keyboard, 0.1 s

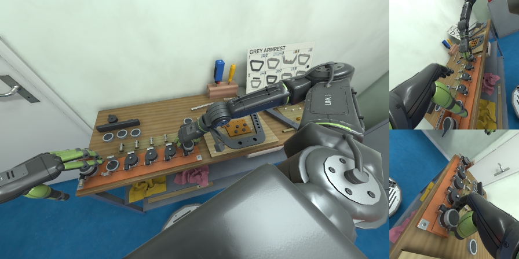R -28 495 301, -4 98 18, -99 -1 -16, 41, tips 15 18 124, 23 73 125, 6 74 125, -10 43 55, -22 42 50. L -304 357 112, 20 95 23, -61 31 -73, 96, tips 15 12 123, 21 -106 124, 4 -106 125, -13 -107 122, -28 -104 102. Base. Head -30 52. Camera 554, 0 79 62, 100 0 0

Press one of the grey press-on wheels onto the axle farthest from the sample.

R> r4 x14
